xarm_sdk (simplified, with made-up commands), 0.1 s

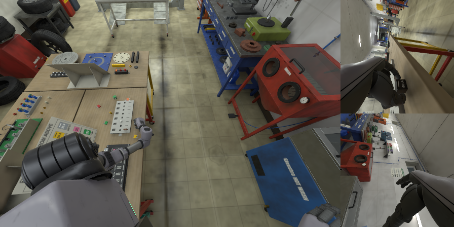R 508 -376 1269, 72 -62 -30, 67 53 52, 96, tips 15 -12 123, 26 105 124, 5 106 125, -16 106 122, -40 102 103. L 226 539 863, -46 53 -71, -64 -75 -14, 23, tips 15 -20 124, 23 -73 125, 5 -43 74, -11 -40 66, -27 -38 60. Base. Camera 201 51 1763, 31 38 -87, 78 -63 0
right.set_servo_cartesian([508.5, -375.7, 1269.4, 120.4, 53.3, 74.6])
right.set_gripper_position(850)
right.move_thumb(15.0, -12.1, 123.1)
right.move_index(25.9, 105.4, 124.4)
right.move_middle(5.0, 106.4, 125.3)
right.move_ring(-16.1, 106.2, 121.7)
right.move_little(-39.7, 102.0, 103.2)
left.set_servo_cartesian([226.1, 538.9, 863.1, -168.4, 43.9, -32.5])
left.set_gripper_position(203)
left.move_thumb(14.9, -20.1, 124.0)
left.move_index(22.8, -72.7, 125.2)
left.move_middle(5.0, -43.3, 74.4)
left.move_ring(-11.3, -40.2, 65.9)
left.move_little(-27.1, -37.7, 59.6)
base.move(0.0, 0.0, 0.0)

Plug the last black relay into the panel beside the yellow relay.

right.set_servo_cartesian([508.6, -375.8, 1269.4, 120.4, 53.3, 74.6])
right.move_thumb(15.0, -12.0, 123.1)
right.move_ring(-16.1, 106.2, 121.8)
left.set_servo_cartesian([226.3, 538.9, 861.2, -168.4, 43.8, -32.6])
left.set_gripper_position(202)
left.move_thumb(15.0, -20.1, 123.9)
left.move_index(22.6, -72.8, 125.2)
left.move_middle(5.0, -43.2, 73.7)
left.move_ring(-11.4, -40.4, 65.5)
left.move_little(-27.2, -38.0, 59.3)
